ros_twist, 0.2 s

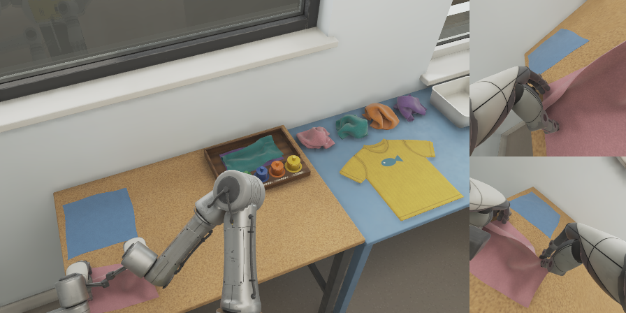R 540 -65 98, 0 0 -100, 100 0 0, 0, tips 17 42 134, 26 52 135, 3 49 134, -11 49 131. L 581 101 17, 5 0 -100, -100 0 -5, 74, tips 11 -5 134, 25 -95 136, 7 -95 135, -12 -95 131. Base. Camera -225 -116 1338, 64 -24 -73, -37 -93 -2

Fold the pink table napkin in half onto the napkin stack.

right_twist: {linear: {x: 0.000, y: 0.000, z: 0.000}, angular: {x: 0.00, y: 0.00, z: 0.00}}
right_gripper: {position: 0.000}
right_thumb: {thumb_x: 0.000, thumb_y: 0.000, thumb_z: 0.000}
right_index: {index_x: 0.000, index_y: 0.000, index_z: 0.000}
right_middle: {middle_x: 0.000, middle_y: 0.000, middle_z: 0.000}
right_ring: {ring_x: 0.000, ring_y: 0.000, ring_z: 0.000}
left_twist: {linear: {x: 0.001, y: 0.001, z: 0.009}, angular: {x: 0.00, y: 0.00, z: 0.00}}
left_gripper: {position: 0.065}
left_thumb: {thumb_x: 0.000, thumb_y: -0.005, thumb_z: 0.000}
left_index: {index_x: 0.000, index_y: 0.000, index_z: 0.000}
left_middle: {middle_x: 0.000, middle_y: 0.008, middle_z: 0.000}
left_ring: {ring_x: 0.000, ring_y: 0.008, ring_z: 0.000}
cmd_vel: {linear: {x: 0.000, y: 0.000}, angular: {z: 0.00}}
